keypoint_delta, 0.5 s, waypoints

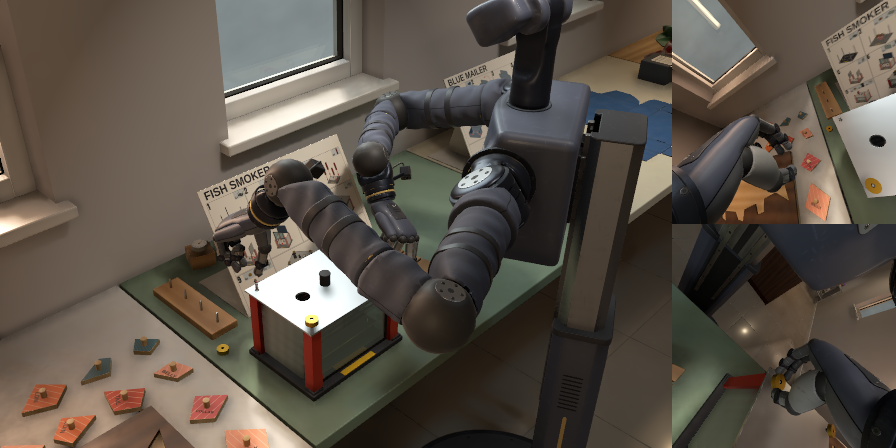R 101 872 1239, -22 95 -21, 70 0 -71, 19, tips 15 29 124, 24 64 125, 6 62 125, -10 43 56, -22 42 51. L -158 730 1049, 1 100 0, 86 0 -51, 22, tips 15 -28 124, 24 -66 125, 7 -66 125, -10 -40 66, -22 -39 60. Base. Camera 1062, -1 53 85, 100 1 0

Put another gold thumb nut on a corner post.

R500500499492501509509501492t500494500i500506500m500508500r500499502l500499501 L500500500i500501500m500500500r500500500l500500500 B500500500
